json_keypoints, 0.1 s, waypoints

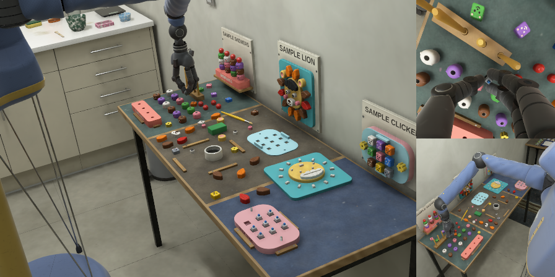R 799 -151 864, 0 0 -100, 17 -99 0, 2, tips 0 -13 177, 15 11 178, -15 12 178. Base. Camera -620 -1880 1735, 59 67 -45, 71 -70 -11
{"arm": {"points": [799.3, -150.8, 983.7, 797.4, -140.1, 863.7, 801.0, -161.4, 863.7], "thumb": [0.0, -12.5, 176.7], "index": [15.2, 11.3, 178.2], "middle": [-15.2, 11.8, 178.3]}, "base": [0.0, 0.0, 0.000]}

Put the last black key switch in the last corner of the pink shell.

{"arm": {"points": [800.3, -150.2, 1030.4, 798.2, -140.4, 910.4, 801.5, -160.2, 910.4], "thumb": [0.0, -5.0, 173.5], "index": [15.2, 5.8, 176.1], "middle": [-15.2, 5.4, 176.0]}}
